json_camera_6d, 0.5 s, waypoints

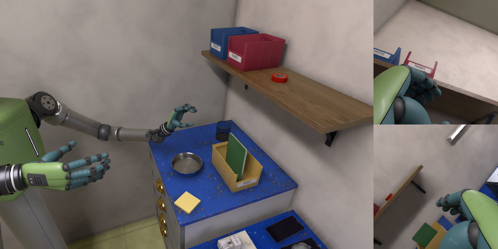R -250 67 569, 49 -38 79, 87 26 -41, 96, tips 15 -12 123, 21 106 124, 4 106 125, -13 107 122, -28 104 102. L 20 -31 984, 84 8 -54, -4 100 8, 40, tips 15 -20 124, 21 -74 125, 4 -74 125, -12 -75 122, -27 -77 110. Camera 800, 1 -84 -54
{"right": {"position": [-0.250, 0.067, 0.569], "rotation": [0.049, -0.890, -0.453, 0.873, 0.259, -0.414], "gripper": 0.096, "thumb": [0.015, -0.012, 0.123], "index": [0.021, 0.106, 0.124], "middle": [0.004, 0.106, 0.125], "ring": [-0.013, 0.107, 0.122], "little": [-0.028, 0.104, 0.102]}, "left": {"position": [0.020, -0.031, 0.984], "rotation": [-0.541, 0.045, -0.840, -0.045, 0.996, 0.083], "gripper": 0.040, "thumb": [0.015, -0.020, 0.124], "index": [0.021, -0.074, 0.125], "middle": [0.004, -0.074, 0.125], "ring": [-0.012, -0.075, 0.122], "little": [-0.027, -0.077, 0.110]}}

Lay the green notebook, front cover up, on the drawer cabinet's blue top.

{"right": {"position": [-0.250, 0.067, 0.569], "rotation": [0.049, -0.890, -0.454, 0.873, 0.259, -0.413], "gripper": 0.096, "thumb": [0.015, -0.012, 0.123], "index": [0.021, 0.106, 0.124], "middle": [0.004, 0.106, 0.125], "ring": [-0.013, 0.107, 0.122], "little": [-0.028, 0.104, 0.102]}, "left": {"position": [0.128, 0.000, 0.973], "rotation": [-0.378, 0.179, -0.908, -0.346, 0.883, 0.318], "gripper": 0.039, "thumb": [0.015, -0.019, 0.124], "index": [0.021, -0.074, 0.125], "middle": [0.004, -0.074, 0.125], "ring": [-0.012, -0.075, 0.122], "little": [-0.027, -0.077, 0.109]}}
